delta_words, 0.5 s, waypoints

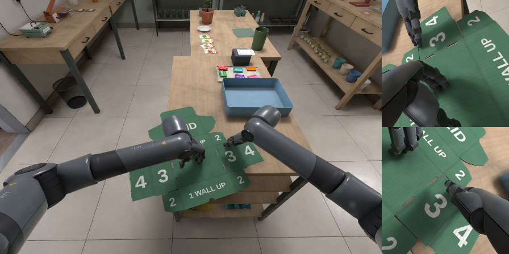R 216 623 393, 19 91 -37, -42 42 80, 27, tips 58 103 74, 33 140 101, 6 154 100, -22 144 97. L -3 629 361, -25 96 -16, -81 -30 -50, 60, tips 16 -8 123, 27 -84 125, 6 -85 124, -16 -85 121. Base. Head 0 49. Camera 1438, 0 75 66, 100 0 0

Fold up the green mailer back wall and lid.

R right 26 down 6 near 36 tipaway 1 ccw 3 tipleft 1 close 4t500501500i501503496m500493507r500499500 L down 2 away 1 tipaway 0 open 1t500500500i500497499m500500500r500500500 B500500500
